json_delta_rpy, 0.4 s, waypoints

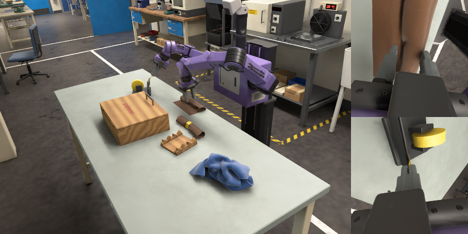R 453 -388 1002, 56 -24 -80, 73 -31 61, 1. L 375 -52 928, -12 0 -99, -99 -3 12, 42. Base. Camera 1118 1264 1644, -38 -79 -48, -88 47 -8

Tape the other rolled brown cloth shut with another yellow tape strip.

{"right": {"position": {"x": -0.3, "y": 0.3, "z": 0.3}, "rotation": {"roll": 0.4, "pitch": -0.3, "yaw": -0.1}, "grip": 0.00}, "left": {"position": {"x": -21.8, "y": -1.1, "z": 7.7}, "rotation": {"roll": 0.1, "pitch": -5.0, "yaw": 0.0}, "grip": 0.15}, "base": {"forward": 0.1, "left": 0.0, "turn_left": 0.0}}
